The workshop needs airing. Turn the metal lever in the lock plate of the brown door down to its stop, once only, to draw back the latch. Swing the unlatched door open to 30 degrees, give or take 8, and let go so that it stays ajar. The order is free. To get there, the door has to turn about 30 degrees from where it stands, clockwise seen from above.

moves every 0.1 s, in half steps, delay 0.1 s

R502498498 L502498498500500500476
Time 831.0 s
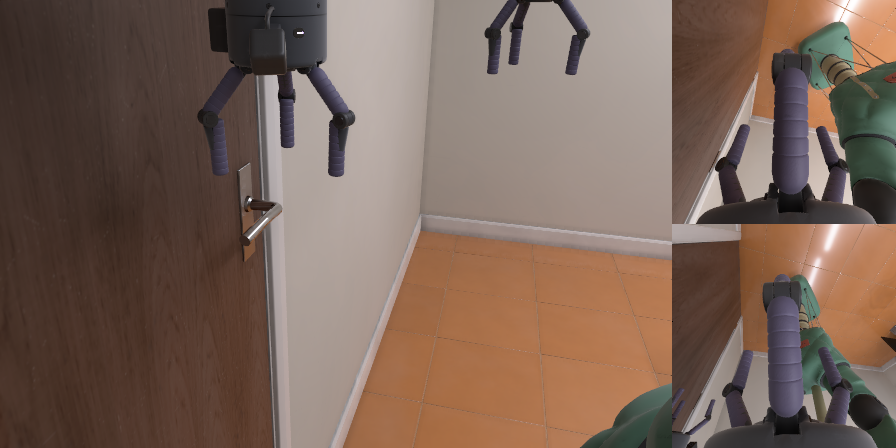C524 R563533443500600500587500549102e629453387 L488544374500600500587500549102e518450298

R508498506 L498506512500498504500
R517498521 L493520532500494510500
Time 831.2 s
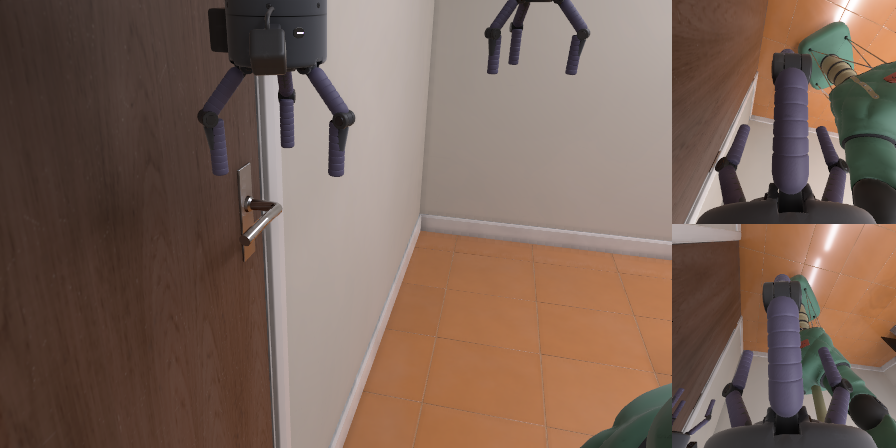C524 R563533443500600500587500549102e629453387 L488544374500600500587500549102e518450298

R531496539 L486536562497490518500
R542498555 L483550588497486524500
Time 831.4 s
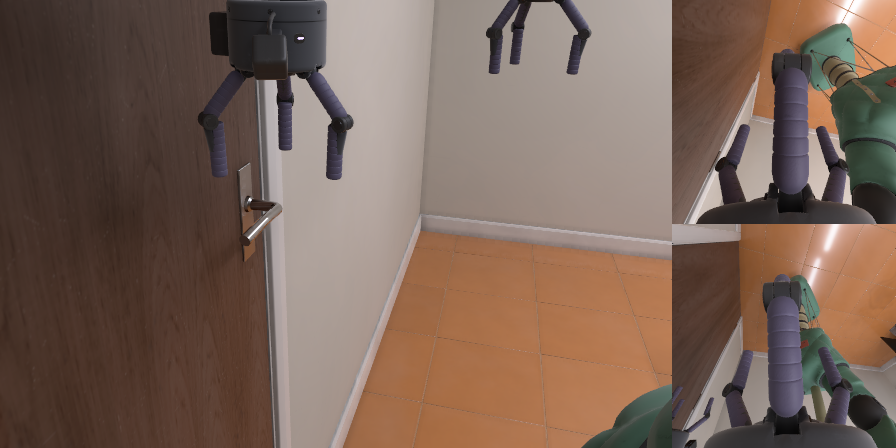C524 R565533444500600500587500549102e629454388 L487546376498600500586502550100e518450300

R544498559 L481556605497484526500
R540498551 L482558616497484528500
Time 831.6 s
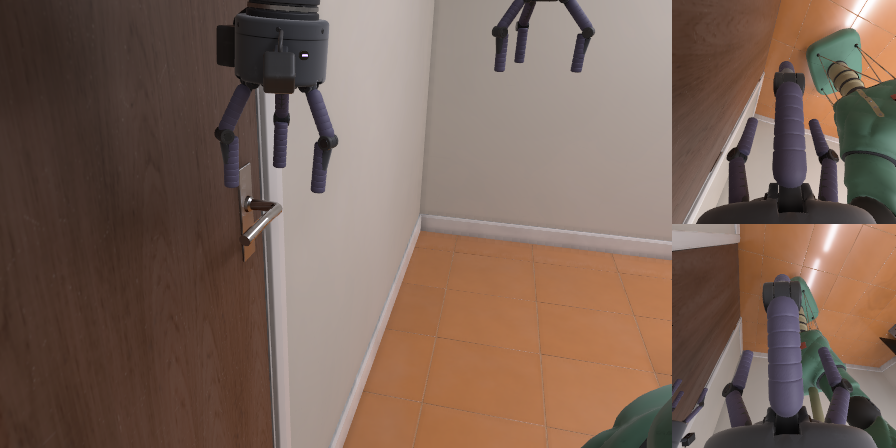C524 R568533449500600500587500549102e630454389 L486550383491600498584508554078e515452306

R529496535 L482558618497484528500
L480558617497484528500
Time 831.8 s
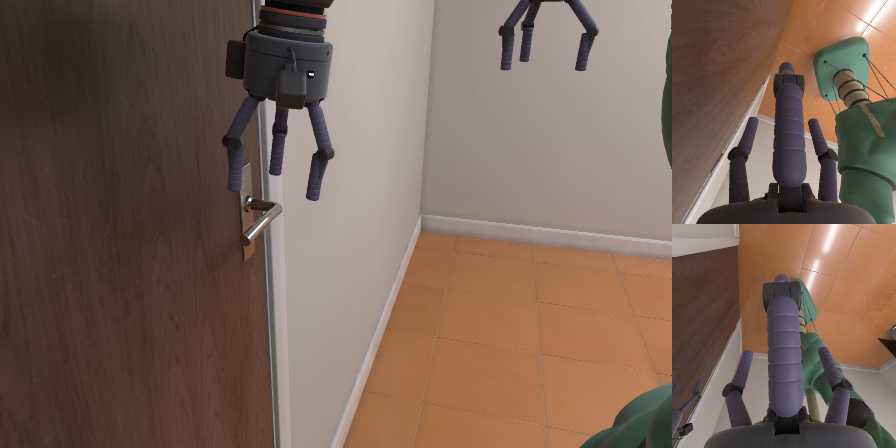C524 R571533453500600500587500549102e631455391 L484555393484599496581515557078e513455316

L480562615499484528500
L476564615499484528500
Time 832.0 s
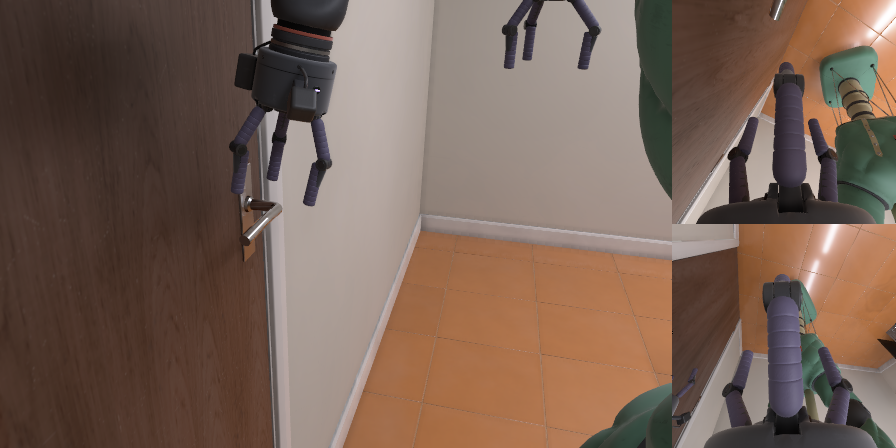C524 R572533455500600500587500549102e631455391 L483560402477597494577522561078e512458327

L475570611499484530500
L469576605497482532500
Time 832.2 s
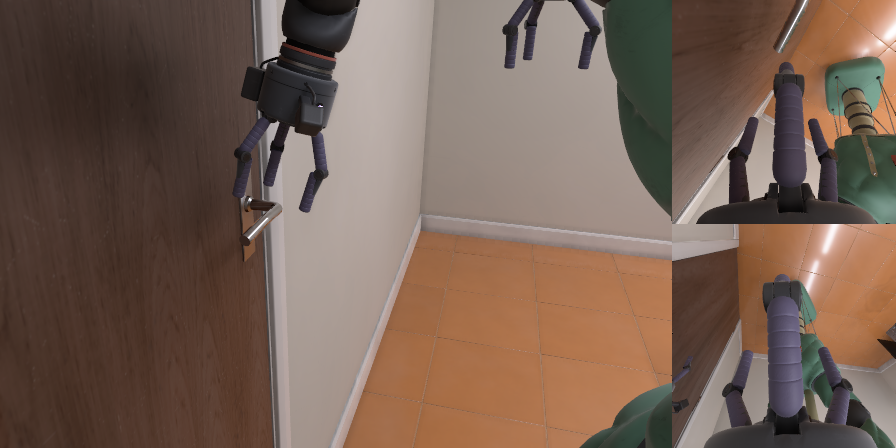C524 R572533455500600500587500549102e631455391 L481565412470595492572528564078e511464337

L467578589497482530500
L464578569499484528500
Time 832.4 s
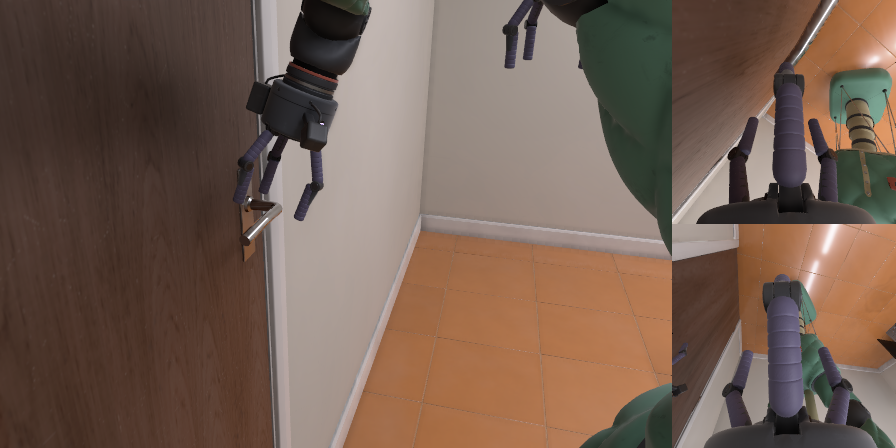C524 R572533455500600500587500549102e631455391 L478571420463592489566534567078e511470348

L467570545499488522500
L469560523
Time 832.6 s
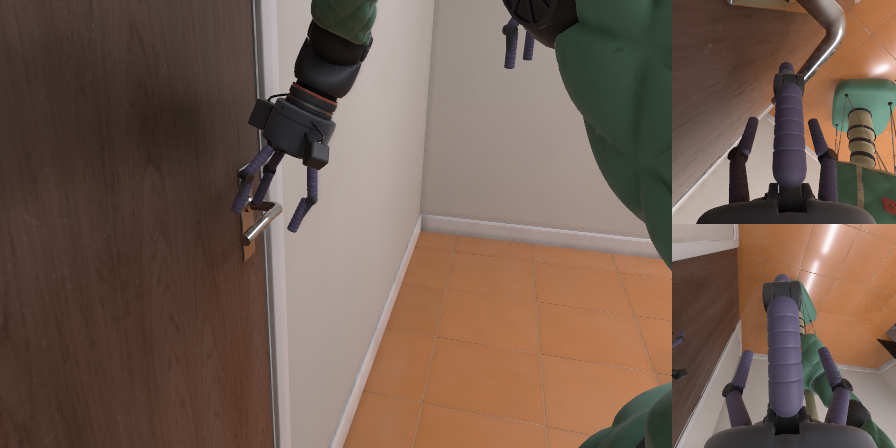C524 R572533455500600500587500549102e631455391 L476578426457589487560539569078e512478357

L474546509
L480534499
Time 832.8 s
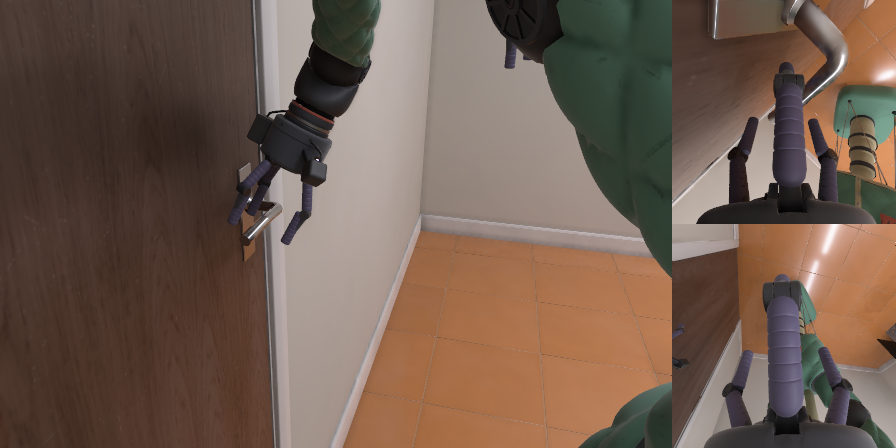C524 R572533455500600500587500549102e631455391 L473583428454588486557542570078e511483361

L486520498
hold
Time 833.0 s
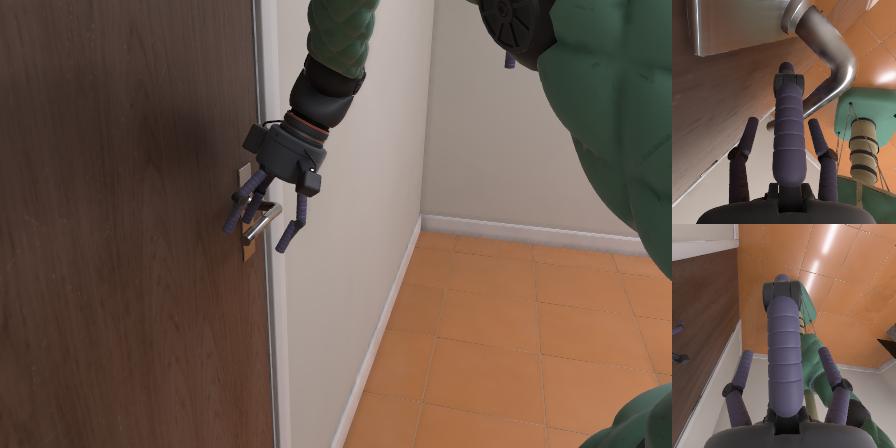C524 R572533455500600500587500549102e631455391 L472586428454587486557542571078e510486363

hold
hold
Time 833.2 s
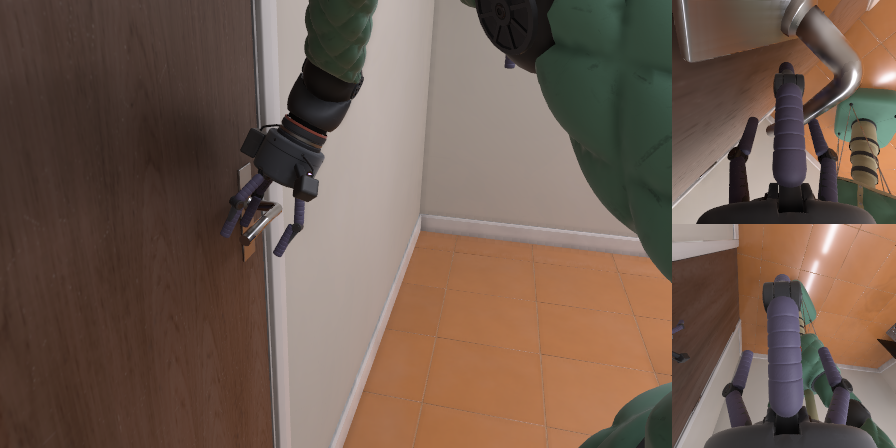C524 R572533455500600500587500549102e631455391 L471587428454587486557542571078e510486363

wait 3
R502496496 L502494496
R502494496
hold
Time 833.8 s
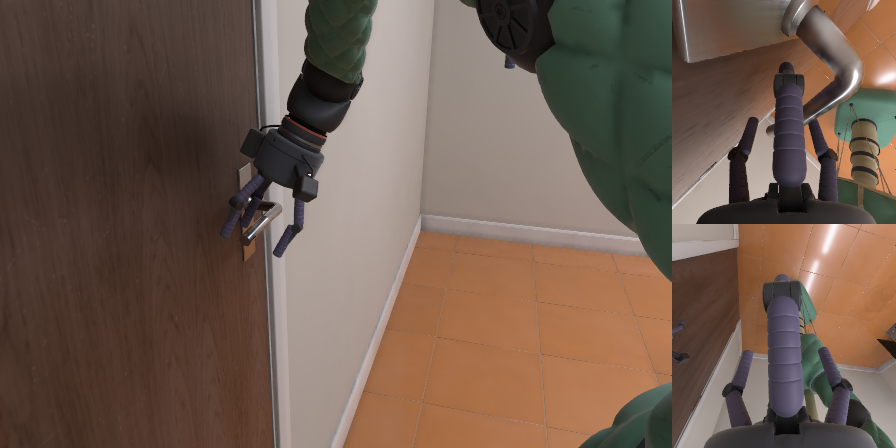C524 R572533455500600500587500549102e631455391 L471587428453587486557542571078e510486363

L500496496
hold
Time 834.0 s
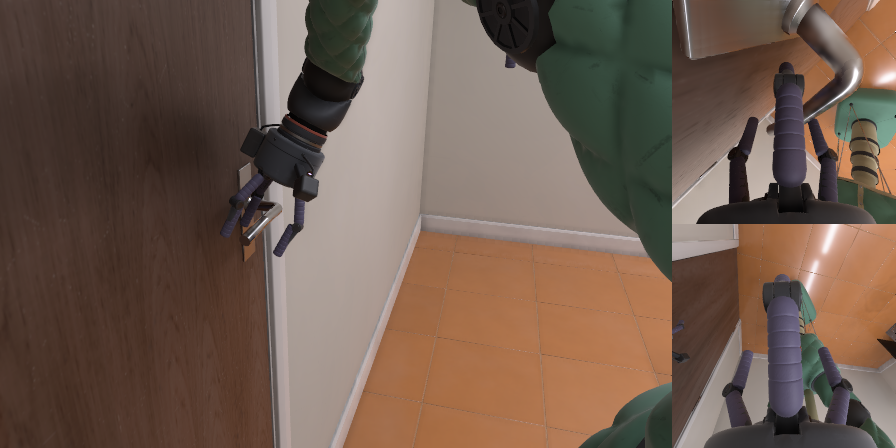C524 R572533455500600500587500549102e631455391 L471587428453587486557542571078e510486363

hold
L502500498500500500460
L504504498500500500460
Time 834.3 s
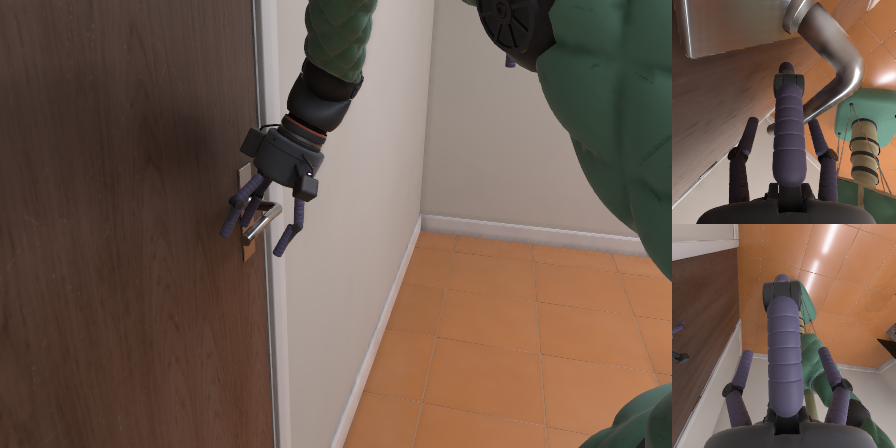C524 R572532455500600500587500549102e631455391 L471587428453587486557542571078e510486363

L504504498500500500460
L504502498502500500460
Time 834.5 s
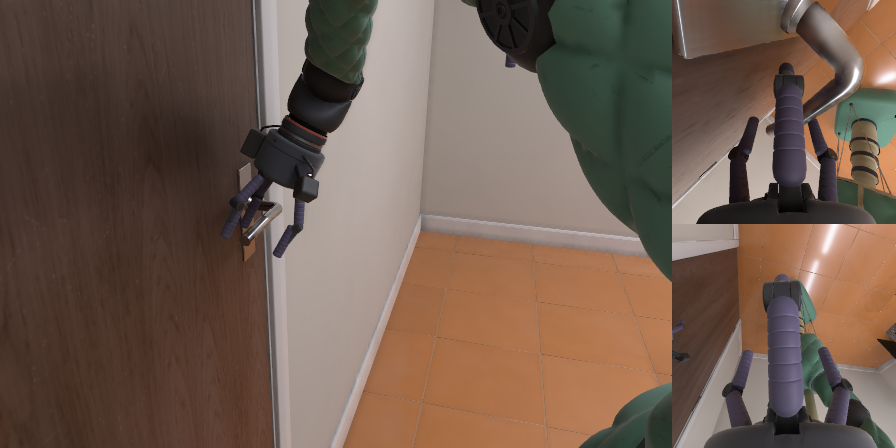C524 R572532455500600500587500549102e631455391 L471587428454587486557542571072e510486363

L502498498502500500460
L502498498502500500460
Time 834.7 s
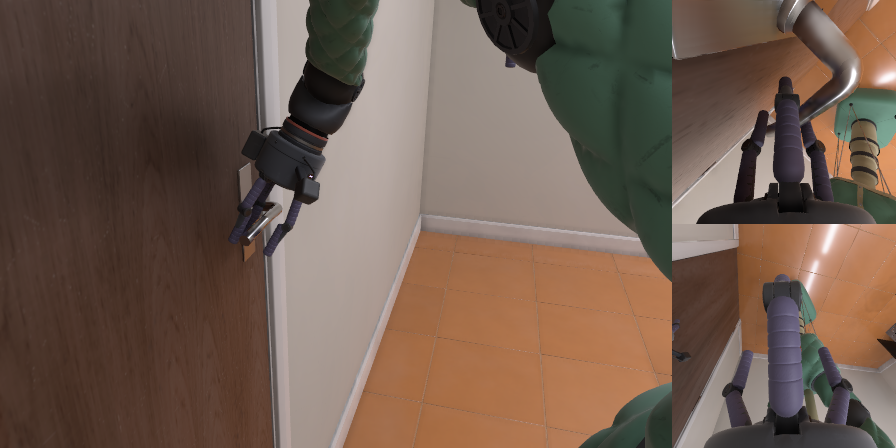C524 R572532455500600500587500549102e631455391 L472588428453587486557542571038e510486363

L502504498510500496462
L502512502520500495500
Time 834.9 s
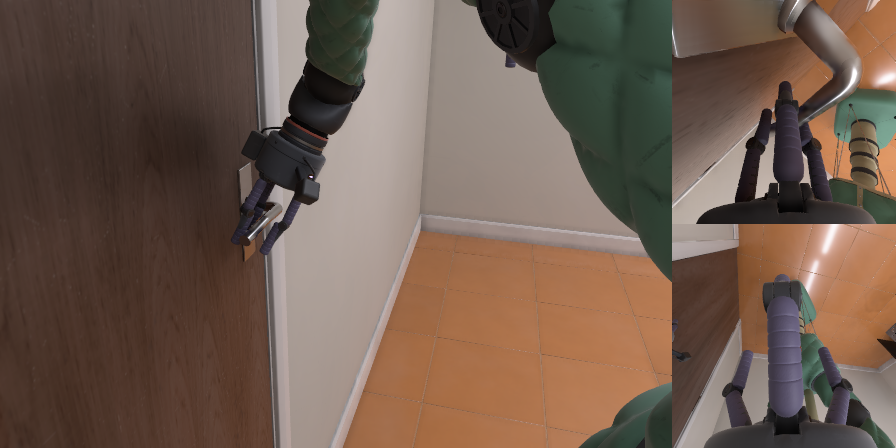C524 R572532455500600500587500549102e631455391 L471587428453588487557541571031e510486363

L504522504532500491500
L504524508542500489500
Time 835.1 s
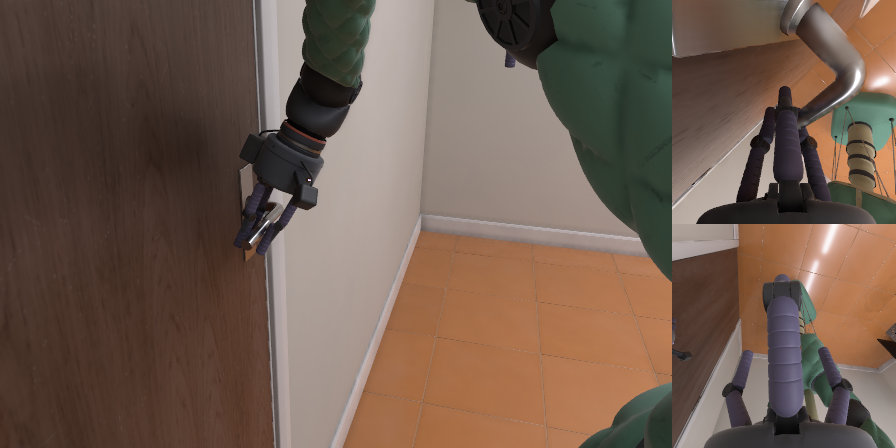C524 R572532455500600500587500549102e631455391 L471589428455589492558536573024e509486361

L506526510546498487500
R500498498 L506526512548498485500
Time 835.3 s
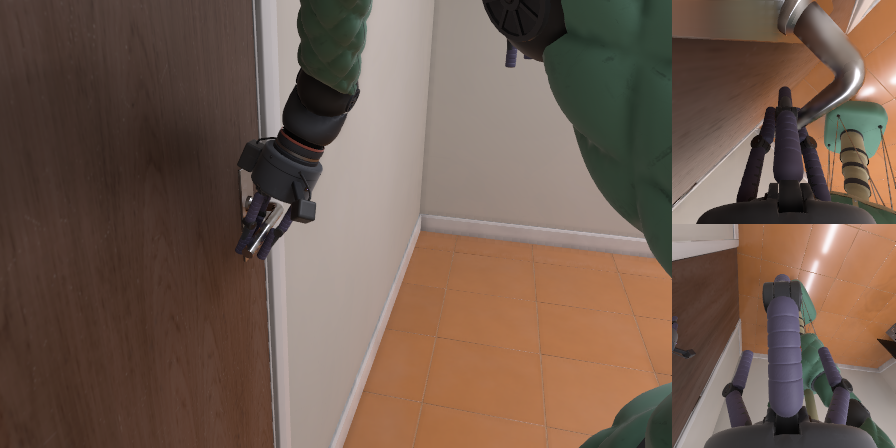C524 R572532455500600500587500549102e631455391 L471591429457590503560526576024e508484358

L508524514549498483500
L508524516549498483500
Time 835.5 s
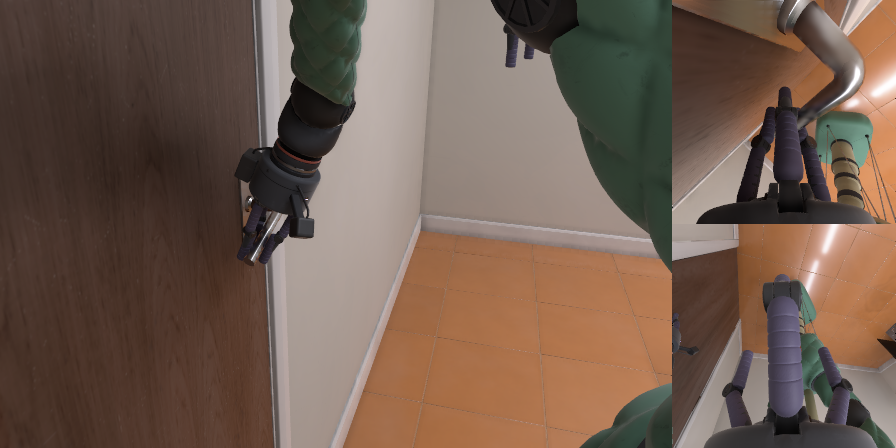C524 R572532455500600500587500549102e631455391 L472594430460591515560514578023e506483355

L507522518549498483500
L509520520549498483500
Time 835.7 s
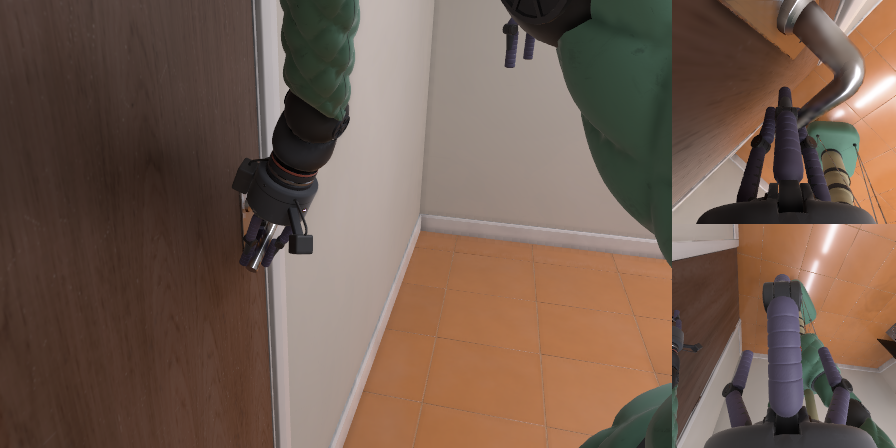C524 R572533455500600500587500549102e631455391 L472596432463589526561501579023e505482352

L509516520545498483500
L509514518541500483500
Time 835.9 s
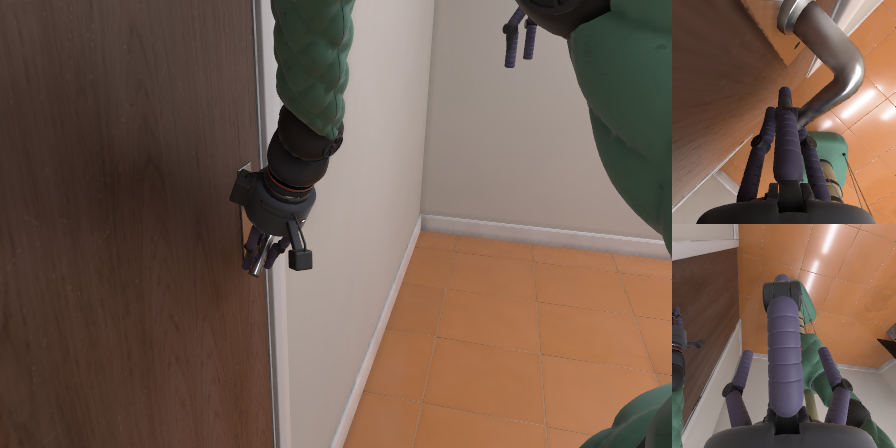C524 R572533455500600500587500549102e631455391 L472598433466586538561489579023e503484349

L510508514532500487500
L510506510524500489500
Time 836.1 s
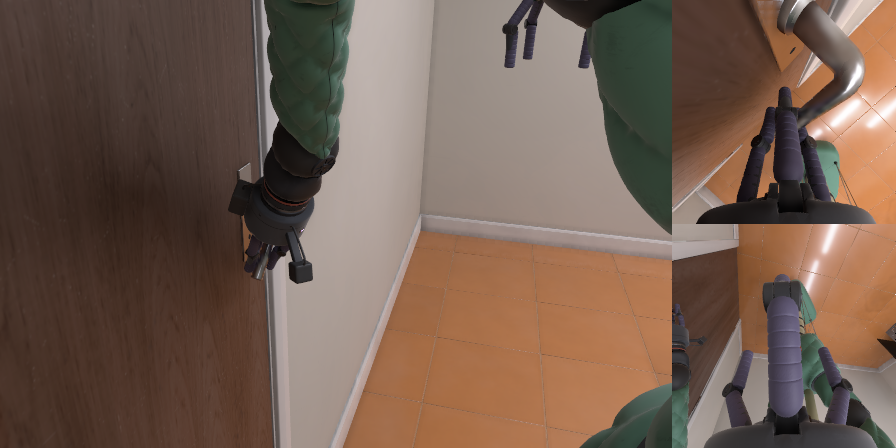C524 R572532454500600500587500549102e631455391 L473599435469583547560479577024e503486346

L510508508516498488500
L510508508
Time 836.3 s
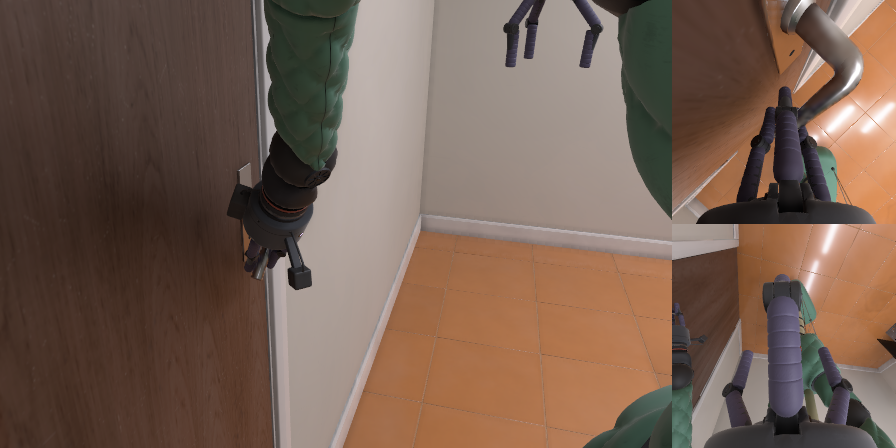C524 R572532454500600500587500549102e631455391 L473599435470580552561474575024e504488343

hold
R502498500
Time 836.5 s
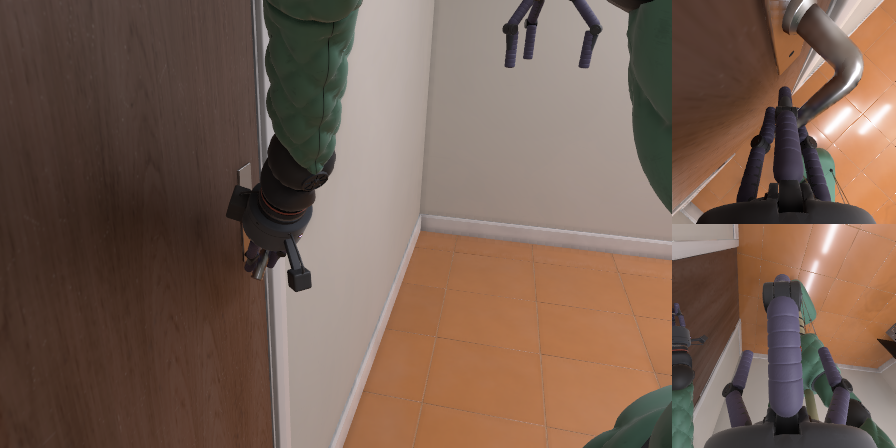C524 R572532454500600500587500549102e631456392 L473599435470580553561473575024e505489342

hold
hold
L522508503504500490500
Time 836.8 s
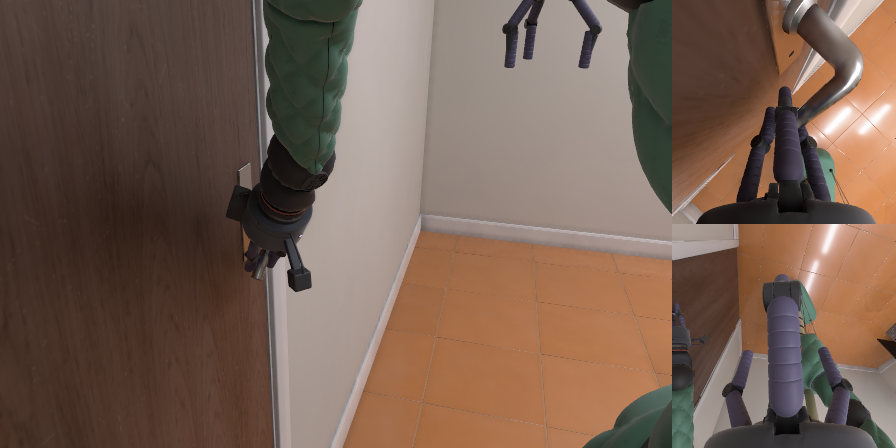C524 R572532454500600500587500549102e631456392 L473599435470580553561473575024e505489342

L538508497504504490500
L564508488504508490500e516500486
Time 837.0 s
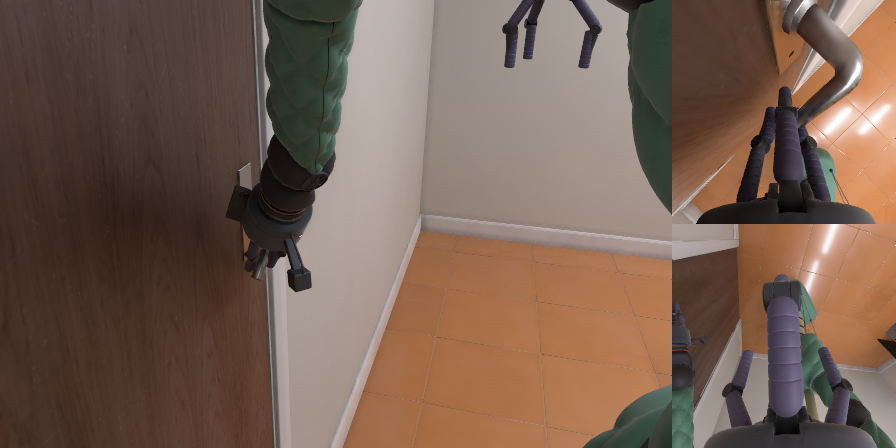C524 R572532454500600500587500549102e631456391 L473599435470579553561473575024e505489342

L587508477502512492500
L611504459494516496500
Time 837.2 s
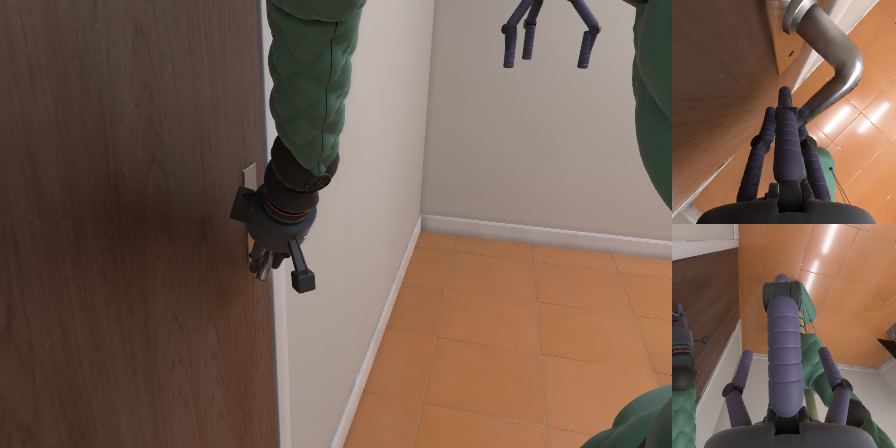C524 R572533454500600500587500549102e631455391 L476599434472579554562472573024e506488340

R506496500 L628500444484520500500
L632494428472520505500
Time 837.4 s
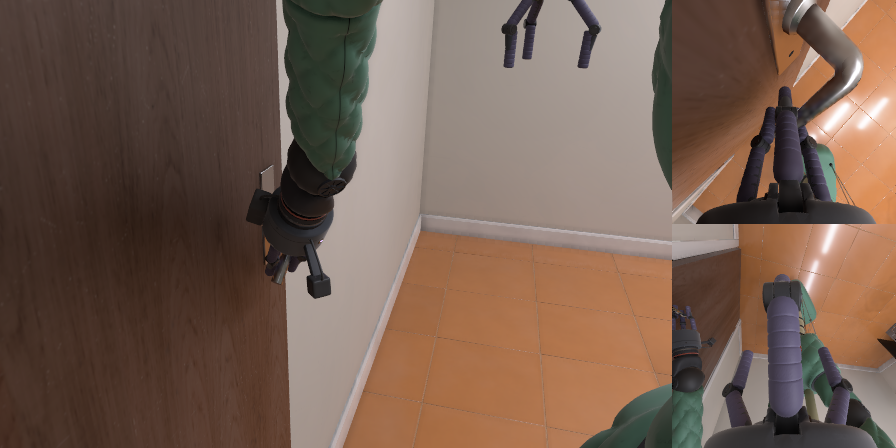C524 R572532454500600500587500549102e631455391 L483599431475580555566473570024e509487338

L631486416464520513500
L625480406459520517500
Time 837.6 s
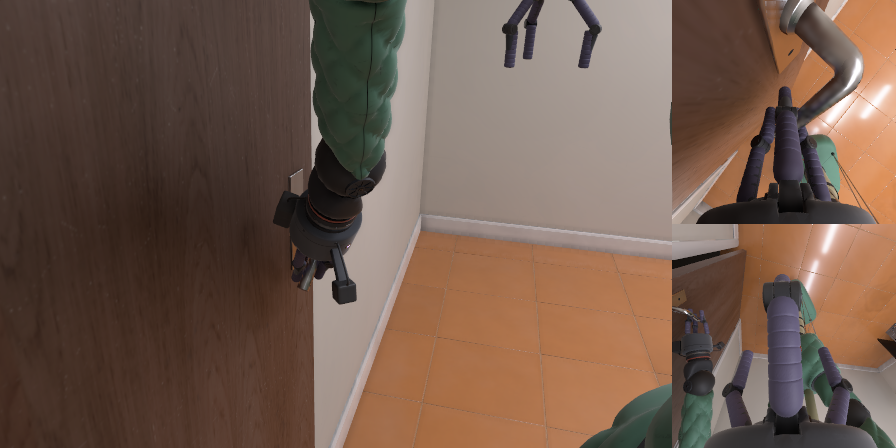C524 R572532454500600500587500549102e631455391 L493599426478582552571477567024e512483336

L623476402459520519500e544430511
L619474398459520521500
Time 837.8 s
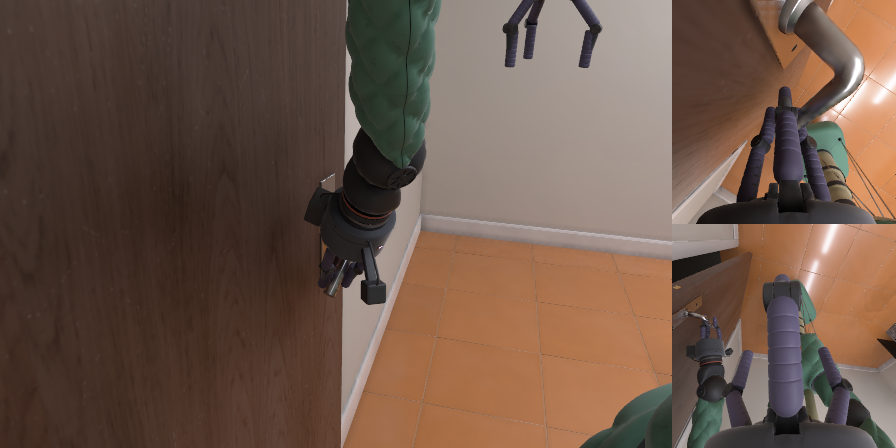C524 R572532455500600500587500549102e631455391 L503598419477586545576488563024e515477336

L615474395459520523500
L609472393461520525500
